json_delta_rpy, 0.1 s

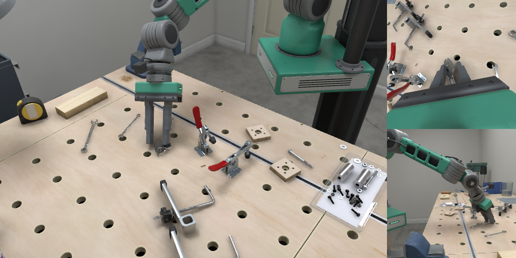R 560 442 22, 8 57 -82, 95 -29 -11, 32. Camera 508 1107 566, -5 -79 -61, -100 7 -1

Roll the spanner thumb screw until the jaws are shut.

{}
